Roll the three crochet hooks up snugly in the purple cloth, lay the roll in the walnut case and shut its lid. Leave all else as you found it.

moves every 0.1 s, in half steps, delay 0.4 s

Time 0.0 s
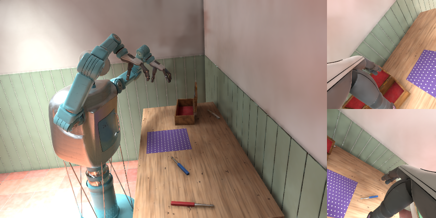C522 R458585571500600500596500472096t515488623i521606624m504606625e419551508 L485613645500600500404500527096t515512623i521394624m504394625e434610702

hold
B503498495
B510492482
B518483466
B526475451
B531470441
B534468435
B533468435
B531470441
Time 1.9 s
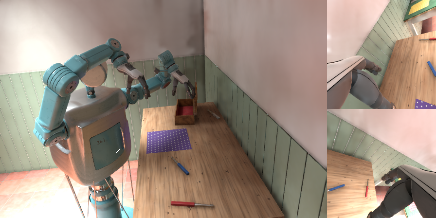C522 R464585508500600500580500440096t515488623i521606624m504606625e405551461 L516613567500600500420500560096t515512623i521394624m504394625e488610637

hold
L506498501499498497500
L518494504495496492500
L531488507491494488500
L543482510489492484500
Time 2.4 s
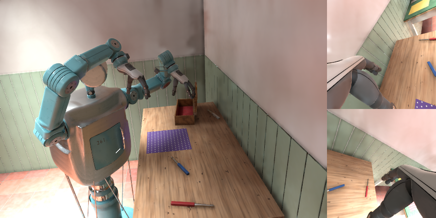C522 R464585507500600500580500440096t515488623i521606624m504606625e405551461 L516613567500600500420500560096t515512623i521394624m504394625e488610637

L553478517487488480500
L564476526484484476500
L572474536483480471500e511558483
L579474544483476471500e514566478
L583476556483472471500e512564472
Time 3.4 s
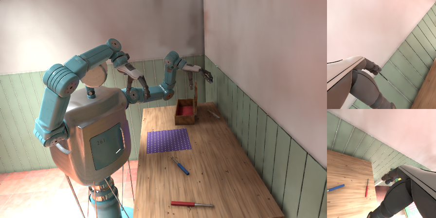C522 R464585507500600500580500440096t515488623i521606624m504606625e405551461 L543603578534593484415538536096t515512623i521394624m504394625e491628632

L556554596496450495500e510564431
L544570589500450504500e509558425
L531582578502452513500e508550420
L521592565504456517500e505544416
L509598550507460523500e502538414
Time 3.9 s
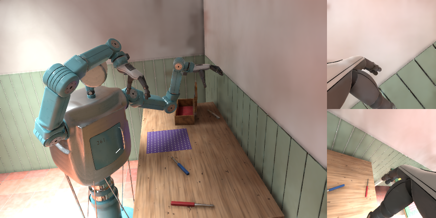C522 R464585507500600500580500440096t515488623i521606624m504606625e405551461 L565607604555583494417555493096t515512623i521394624m504394625e494646619

L498602534508464529500e501532416
L490598520510470532500e499524419
L484590507510474532500e496518422
L478580498510480532500e494512426
L474570489510484532500e494508430
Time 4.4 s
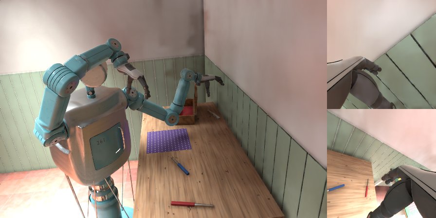C522 R464585507500600500580500440096t515488623i521606624m504606625e405551461 L571631623541590515418543462096t515512623i521394624m504394625e496658598

L475558484511488531500e495504440
L478546482511492528500e495502447
L480538483509494524500e494500456
L483526485506496518500e495498466
L489518488503498514500e496498476
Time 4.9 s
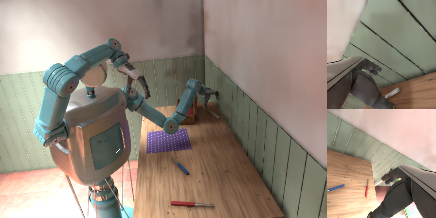C522 R464585507500600500580500440096t515488623i521606624m504606625e405551461 L564653623509595528417523449096t515512623i521394624m504394625e495663578

L493512493504498509500e498498485
hold
hold
hold
hold
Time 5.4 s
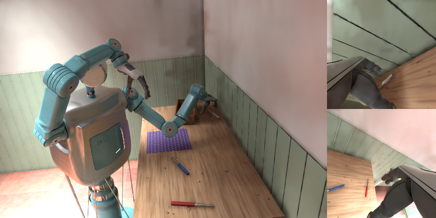C522 R464585507500600500580500440096t515488623i521606624m504606625e405551461 L559660620491594534416512446096t515512623i521394624m504394625e494663567

R501502503504500500500
R501506510512500500500
R501510522522502502500
R502512532532502506500
R501512540542504508500e513518480
R498512548555508511500e512522472
R496506556564510514500e517528466
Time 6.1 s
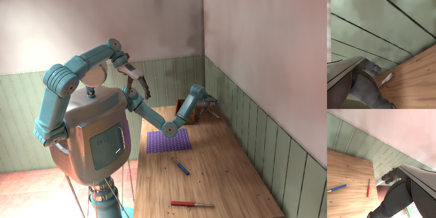C522 R464585508500600502580501440096t515488623i521606624m504606625e406551460 L559661620490593535417512446096t515512623i521394624m504394625e493663567

R495496561573514519500e522536462
R496484563580520526500e524544461
R500472561588526533500e524550458
R507460554592530541500e526558458
R519452542593536551500
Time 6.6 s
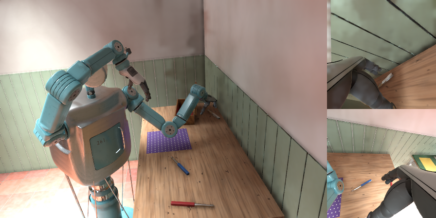C522 R464588521494589545575534444096t515488623i521606624m504606625e410557454 L559661620490593535417512446096t515512623i521394624m504394625e493663567

R535450527597540560500
R553456509596542569500
R570472494592544576500
R585490480590544582500e528596475
R598514467589542588500e524606477
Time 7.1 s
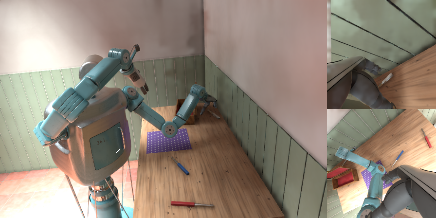C522 R464579538491535593548583473096t515488623i521606624m504606625e416570444 L559661620490593535417512446096t515512623i521394624m504394625e493663567

R607538456590540594500e518608483
R607562449591540597500e514608492
R601586443592536598500e507612497
R595610439596534600500e499614502
R585632435600534600500
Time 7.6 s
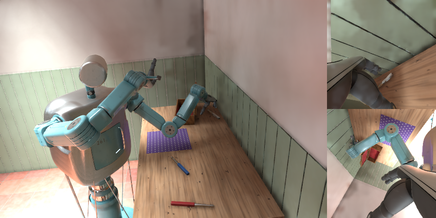C522 R486569536542457580482582554096t515488623i521606624m504606625e424594436 L559661620490593535417512446096t515512623i521394624m504394625e494663567

R571648436605534596500
R555664438606536594500e481606516
R539670442607538590500e478590520
R526664443605542584500e481568519
R519654443600548579500e490544520
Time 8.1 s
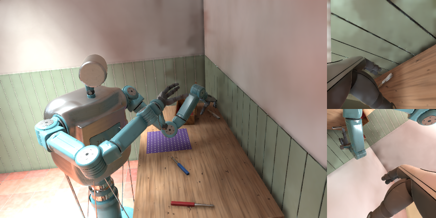C522 R515594518595479522475483595096t515488623i521606624m504606625e425624436 L559661620490593535417512446096t515512623i521394624m504394625e493663567

R514638440590554575500e502514515
R510616435580560571500e517486511
R505590432569564564500e527462505
R496566431554564557500e531446503
R487542433542562550500e531436503
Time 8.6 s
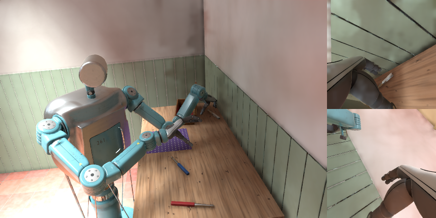C522 R524640501586551501547419534096t515488623i521606624m504606625e420646441 L559661620490593535417512446096t515512623i521394624m504394625e493663567

R478524437532562543500e528432504
R470512442525560539500e527434505
R463504446518558535500e524436508
R458494450513556532500e518438509
R455486458511554528500e515442510
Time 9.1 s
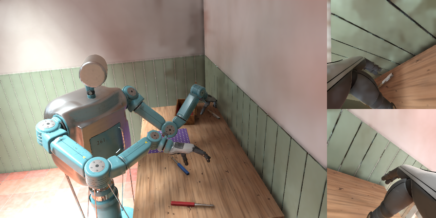C522 R523665484548588506580460455096t515488623i521606624m504606625e426636442 L559661620490593535417512446096t515512623i521394624m504394625e493663567

R454482464507550526500e514448511
R455480470504546524500e510452511
R457476475502542520500e507456511
R459474482501536517500e505462510
R465474485500530514500e505466510
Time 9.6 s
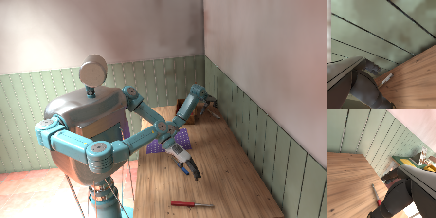C522 R512665470522597504551492414096t515488623i521606624m504606625e431620444 L559661620490593535417512446096t515512623i521394624m504394625e493663567

R470478488500526512500e505470510
R475482491498522511500e504478509
R480486495499516509500e503486507
R486490496500510504500e502488504
R492492497499506502500e498496499
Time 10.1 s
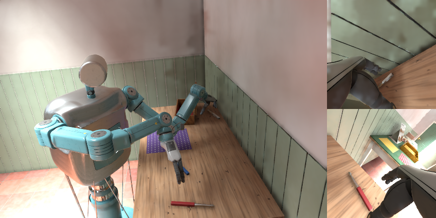C522 R500659464506600501517500402096t515488623i521606624m504606625e433609446 L559661620490593535417512446096t515512623i521394624m504394625e493663567

Re500498500
hold
hold
hold
R505514496500502500500t500504501i500497501m500496500 L506506513t500497501i500503501m500504500
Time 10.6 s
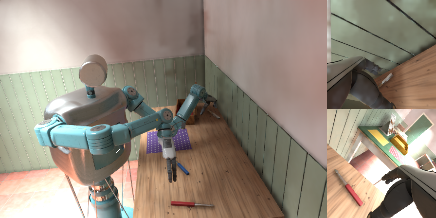C522 R495656462501600500504500400096t515488623i521606624m504606625e433605447 L559661620490593535417512446096t515512623i521394624m504394625e493663567

R512532489500506500500t500509501i500491501m500490500 L513514532500498500500t500491501i500509501m500509500
R519554481500512500500t500511501i500489501m500488500 L521524553502496501500t500489501i500511501m500512500
R522568476500518500500t500512500i500488500m500488500 L528528569503496502500t500488500i500512500m500512500
R523576474500520500500t500512500i500489500m500488500 L534534582503494502500t500489500i500511500m500512500
R523574474500520500500t500505500i500497500m500498500 L537538589504494500500t500496500i500502500m500502500
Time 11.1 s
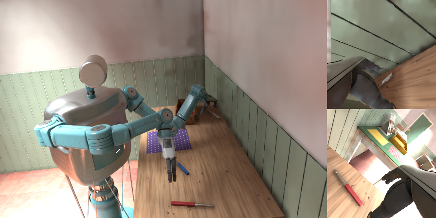C522 R495656462500600500503500400096t515489623i521605624m504606625e434606448 L559661621490593535417512446096t515512623i521395624m504394625e494663567

R520560479500514500500t501520499i500488500m500493499 L537540592504494500500t501481500i500512500m500507500
R514540485500510500500t500503500i500497500m500497500 L537540592503494502500t500496500i500503500m500504500
R507520493t500512500i500493500m500495500 L536536586502494501500t500488500i500507500m500505500
R501506498t499494500i500502499m500499500 L532532577503496499500t499505500i500498500m500501500
Ri500502500 L524524560503498499500
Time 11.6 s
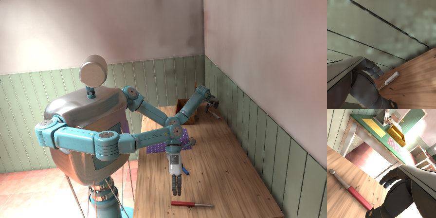C522 R501674456500600500488500401068t515506624i521588626m504589625e437617454 L567669639487592537419511442069t515495624i521412626m504411625e497661579

L517516541503498499500
L508508521
hold
hold
hold
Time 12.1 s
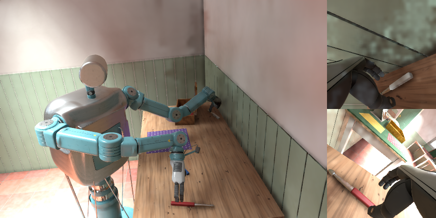C522 R503679454499600501483500401055t515514624i521583625m504585625e438620458 L575678659483591538422511439056t515487625i521417626m504415625e502652595

hold
R502508501t500506500i500495500m500495500 L504510500500502500500t500495500i500505500m500506500
R502518501t500512500i500489500m500489500 L509522501500504500500t500490500i500510500m500511500
R503528502t500512500i500489500m500488500 L512532503500508500500t500497500i500501500m500501500
R503534502t500506500i500492500m500492500 L512534503500508500500t501491499i500505499m500502499
R501534503t501504499i500497499m500499500 L510530504500506500500t500498500i500504500m500503500
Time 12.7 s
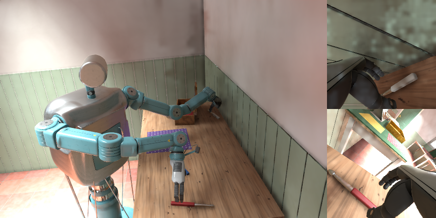C522 R503679454500600500483500401061t515509624i521585626m504585625e438620458 L576679663483591539422512438061t515491625i521415626m504415625e502651597

R501528503t500499500i500497500m500499500 L506526501t500496500m500505500
R500522500t500503500i500497500m500497500 L504522500m500504500
R500520500t500500501i500499500m500499500 L503520499t500493499i500504499
R500518500t500507499i500496499m500498500 L503520499t500499500i500501500m500501500
R500518500t500501500i500499500e497520508 L503518499
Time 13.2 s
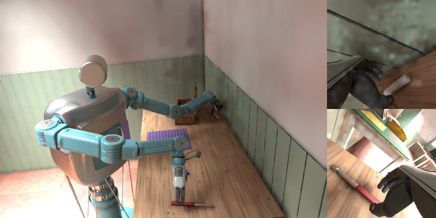C522 R503686454499600501483500401038t515520624i521573625m504573625e438624460 L579687664485591539419512443045t515482624i521423625m504422625e502650599

R500518500t500504499i500497500e497520508 L500512500i500498500
R500516500t501509498i500494499m500497499e497516508 L500504500i500499500
Rt500501500i500499500m500500501
R501506503t500497501i500502501m500499501 Lt500502500
Ri500504501 Lt501502500
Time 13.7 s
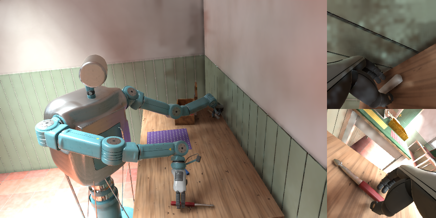C522 R503691454500600500483500401032t515524624i521570625m504572625e438628462 L580692664485591539419512443037t515478624i521427625m504425625e501650600

Ri500504501
Ri500504501
R500504500t500504500i500496500m500495500 Lt501496500i500505500m500505500
R500500500
R500498500t500505500i500494500m500494500 Li500506500m500505500
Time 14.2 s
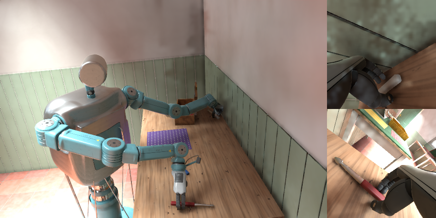C522 R503693454500600500483500401029t515525624i521568625m504570625e438630464 L580692664486591539419512443039t515479624i521426626m504426625e501650600

Rt500504500i500494500m500494500 Lt500496500i500506500m500505500
Rt500504500i500495500m500495500 Lt500496500i500506500m500505500
Ri500494500m500494500 L500502500t500496500i500506500m500505500
Rt500504500i500494500m500494500 L500504500t501496500i500506500m500505500
Rt500499500i500499500m500494500 Lt501495500i500506500m500505500
Rt500507498i500496498m500499499 Lt501495500i500506500m500505500
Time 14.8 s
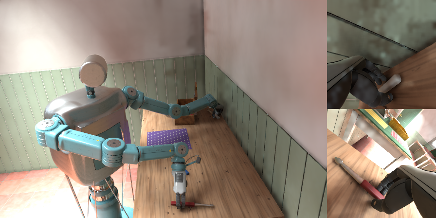C522 R503693455500600500483500401019t515530624i521563626m504563626e438630463 L580692664485591539419512443029t515476624i521432626m504431625e501650600

Rt501515495i500492496m500498497 Lt501498500i500506500m500501500
Rt502521493i499488496m500496497 Lt501500500i500506500
Rt502519494i499489496m500495497 Li500507500
Rm500494497 Lt502493499i500504499m500503499
Ri500488495 Lt502486496i499507496m500505498
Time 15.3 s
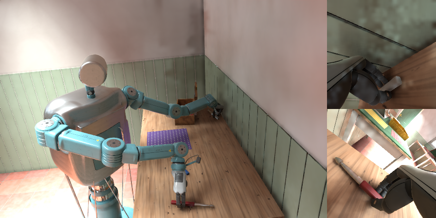C522 R503693454500600501483500401014t515530625i521559626m504558626e438630463 L580693664485591539419512443017t514472625i521441626m504438626e501650600

Lt503479494i499510495m500507498
R500498500 Lt503479493i499512494
R500482500 L500500500t503481494m500506498
R500466500 L499496502
R500456500 L494480501t502487497i499510496m500505498
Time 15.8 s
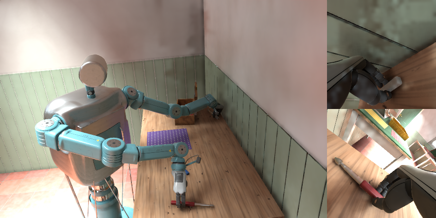C522 R503693455500600501483500401011t515533624i521558625m504559625e438630463 L580693664486591539419512443014t514471625i521445626m504439625e501650600

R499454502500498500500 L490464501
R492464505500482500500 L489454498
R483478508500466500500 L489454491500502500500m501503498
R475488510500454500500 L487456464500504500500
R473490514500446500500e466484429 L487464433500508500500
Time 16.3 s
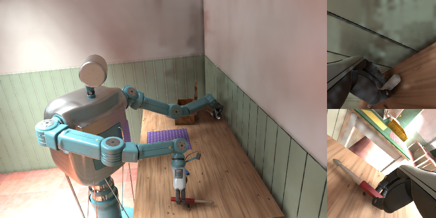C522 R503687455500600500483500401011t515532624i522558625m504559625e438627461 L579691664485591539419512443012t515469624i522444626m504440625e501651600

R472490515502444501500 L486470409500512500500t501486496m500503499
R472492515502444501500 L484476398502512501500t501484495i499512495m500504499
R472492515500444500500 L479480393502514501500t501482494i499513495
R472492515500444500500 L476482391500514500500t501481494i499514494e476530426
R472490515502444501500 L472484390499514502500m500505498
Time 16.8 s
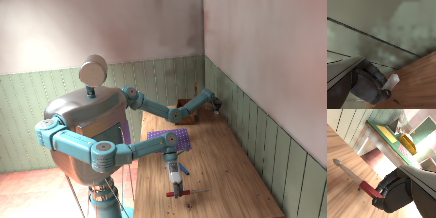C522 R499681457500600500515500401011t515532624i522558625m504559625e432623446 L576680656487591540417512446012t515470624i521444626m505441624e500655593

R473490514502446501500e459482456 L468484393499514502500t502482494i498514494
R476492511500454500500e466484464 L464484395502512501500e463528453
R482494510500466500500e474490474 L462480399500512500500e463532484
R490496505502482501500 L460476402499512502500e468530510
R496498502502494501500 L461472407499512502500e476522509
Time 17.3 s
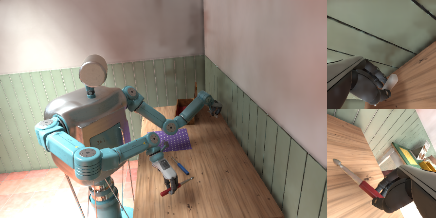C522 R491678461500600500562500422011t515532624i522558625m504559625e422620431 L571674628493591541411512457011t514469624i523445626m505441625e493665574

L467476425499508502500e485510493
L476482447499506502500
L488488474
Lt502485495i498512495m500504498
Lt502488497i498511496m500503499
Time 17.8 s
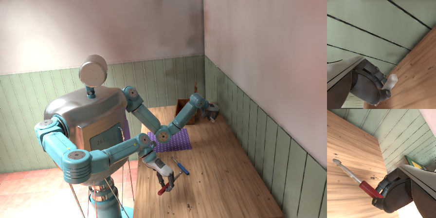C522 R487677463500600500581500441011t515532624i522558625m504559625e416617426 L561668602498591542406513468011t514469624i522444626m504441625e484672569

L500500500
hold
L501498498
L506492490500502500500
L513478475500508500500e515488502
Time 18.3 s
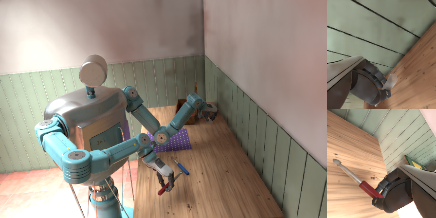C522 R487677463500600500581500441011t515532624i522558625m504559625e416617426 L557666595498591542405512471011t514469624i522444626m504441625e483673567

L522462457500514500500e526480507
L527450437500520500500e538470507
L529440419500526500500e543462506
L524430402500532500500t501486496i499512495e547454504
L515424385498536499500t502484495i499513495m500503499e548448502
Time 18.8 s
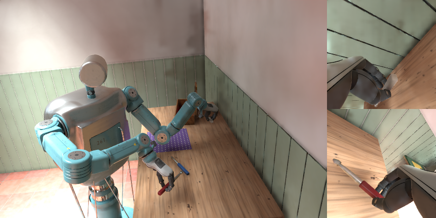C522 R487677463500600500581500441011t515532624i522558625m504559625e416617426 L559664592499591542404512473012t514469624i521444626m504441625e484671567

L504426368498542499500t502483494i499514494e548446499
L483432338497554501500t502482494i499515494m500504498e534448472
Rt503518494i498488496m501495498 L449446301499570502500e513462442
L430470317498568499500e507476469
L439494379498548499500e520478529
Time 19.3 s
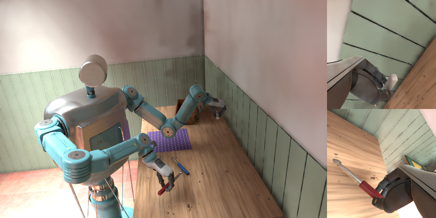C522 R487677463500600500581500441011t515532624i522558625m504559625e416617426 L565647569510591541401512497011t514469624i521444626m504441625e496661568

L452512433497530501500e531472564
L440534437496530502500e522484559
L421556430496536502500e507502549
L415568440499536502500e500508549
L423568464499530502500e498508553
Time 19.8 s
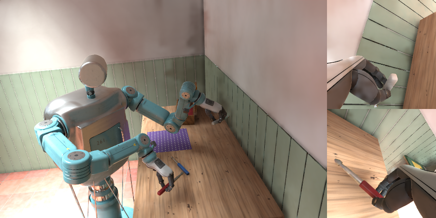C522 R487677463500600500581500441011t516533624i521559626m505559625e416617426 L555636527529590531412512546011t514469624i522444626m504441625e502651564

L437562484498522503500e497506550
L452550494498514503500e498504541
L469534497e499502528
L484516499499504502500
hold
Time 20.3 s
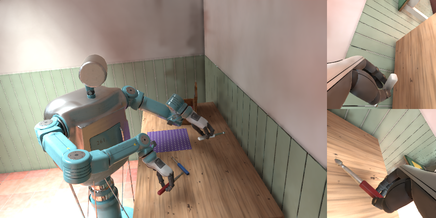C522 R487677463500600500581500441011t516533624i520559626m505559625e416617426 L537649513536591522428512569011t514469624i522444626m504441625e505649578

L500500500t502485496i498514494m500503499
Lt502488497i498512495m500502499
hold
hold
B498502506
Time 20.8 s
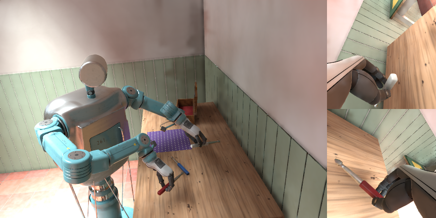C522 R487677463500600500581500441011t516533624i520559626m505559625e416617426 L530657512536591519433512573011t514469624i522444626m504441625e504650584

B494505517
B489507529
B484510540
B480513550
B477515559
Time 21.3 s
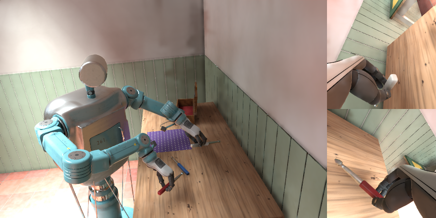C522 R488677464500600500581501441011t516533624i520559626m505559625e417617426 L530657513536591519433512573012t514470624i521444626m504441624e504650585

B474516566
B472517571
B471518574
R500500500 B471518574
B472518573
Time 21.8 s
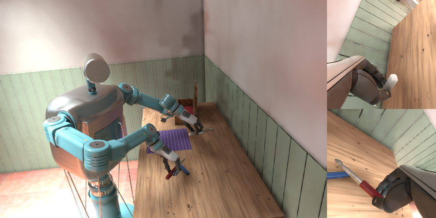C522 R495677492499600500590501455011t516533624i520559626m505559625e432617443 L529657548533591525421512561012t514470624i521444626m504441624e491650615

B474517569
Lt501487496m501501500 B476515563
B478513556
B482512547
B487509536
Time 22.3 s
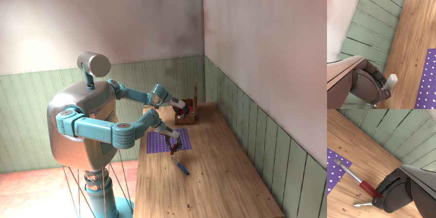C522 R498677542499600500598501482011t516533624i520559626m505559625e450617477 L514657605524591533408512536012t514470624i521444626m504441624e459650658

B491506524
B495503512
hold
hold
Rt502518494i500487495m500496499
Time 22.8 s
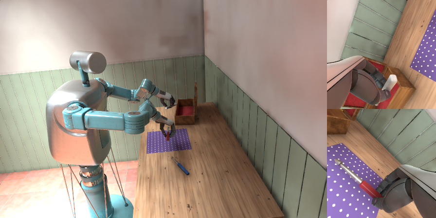C522 R490677577500600499600500503011t516533624i520559626m505559625e457617504 L494657642517591537402512517012t513469624i521444626m505441625e430650683

hold
hold
Lt503487497
hold
hold
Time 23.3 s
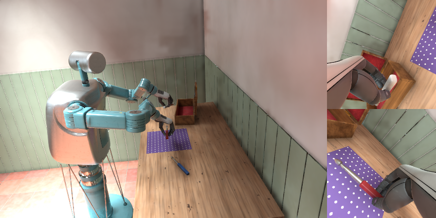C522 R490677580500600500600500505011t516533624i521559626m505559625e457617506 L492657645516591537402512515012t513469624i521444626m505441625e426650685

R491512506
R481526512
R476540516
R476548516501500498500
R485546509
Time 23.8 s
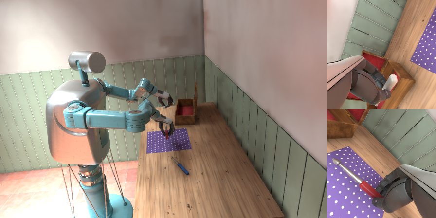C522 R489677580500600500600500505011t516533624i522558626m505559626e457617506 L492657645516591537402512515012t514469624i521444626m505441625e426650685

R493538503
R500530500
R500524500e500506504
R500512500
hold
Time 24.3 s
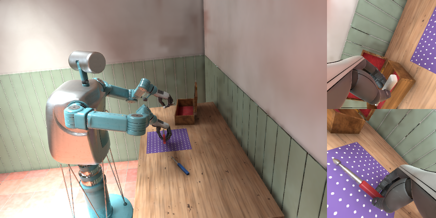C522 R484687583500600500600500505011t516533624i522558626m505559626e457624510 L492657645516591537402512515012t514469624i521444626m505441625e426650685

hold
hold
hold
Rt501509498i499493498m500497499
R500498500t499500500i500499500m500499500
R500494500t500499500i500501500m500501500
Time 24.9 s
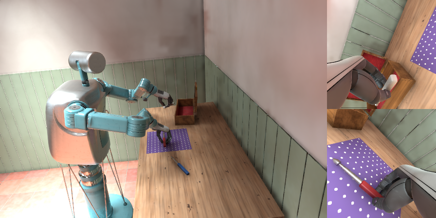C522 R484692583500600500600500505011t516533624i522558626m505559626e457626511 L492657645516591537402512515012t514469624i521444626m505441625e426650685

R500492500t500499500i500502500m500502500
R500490500t500499500i500502500m500503500
R500484500t500498500i500503500m500503500
R500472500t500492500i500509500m500509500
R500460496t500487500i500514500m500514500 L499500497
R510460473500496500500t500483500i500518500m500517500 L499506478502494501500
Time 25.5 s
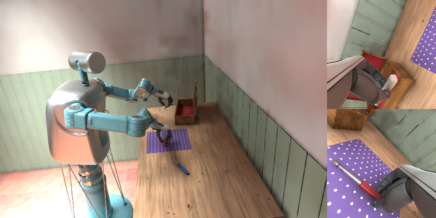C522 R484691583500600500600500505016t515530624i522561626m505561626e457626510 L492657645516591537402512515012t514469624i521444626m505441625e426650685

R518470448500492500500t500483500i500517500m500516500 L500510458504488500500t504487496m499501500
R527484423500488500500t500490499m500511499e482476418 L500516436504484500500
R530492410500484500500t500495499e473478408 L500520425504482500500e547492435
R529496412499484502500t500499500e466484411 L500520420506482501500e565434460
R527496418500486500500e464488421 L502520426506482501500t502485496i499514494e571388473
